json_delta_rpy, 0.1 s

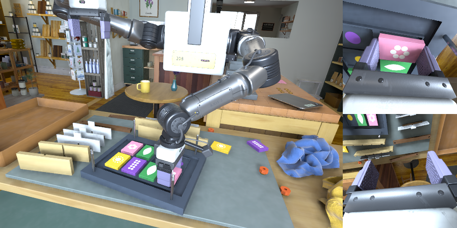R 460 -300 426, 0 0 -100, 0 -100 0, 94. L 608 14 61, 0 0 -100, 98 -18 0, 72. Base. Camera 1085 98 454, -91 -17 -39, -21 98 6

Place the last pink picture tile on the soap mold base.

{"left": {"position": {"x": -0.4, "y": 0.3, "z": -1.6}, "grip": 0.66}}
